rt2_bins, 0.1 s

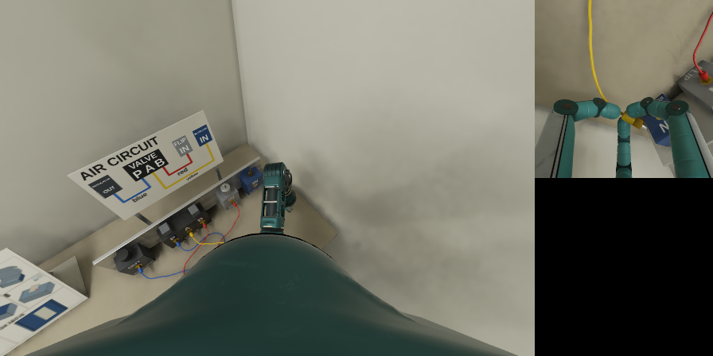R 474 -40 891, 25 18 -95, 60 74 30, 12, tips 0 -15 134, 12 7 137, -12 7 137. Base. Camera 99 -1 1672, 53 0 -85, -1 -100 0

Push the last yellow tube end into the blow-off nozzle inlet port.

0 139 138 127 132 130 121 254 128 128 128 127 127 128 128 128 128 128 128 128
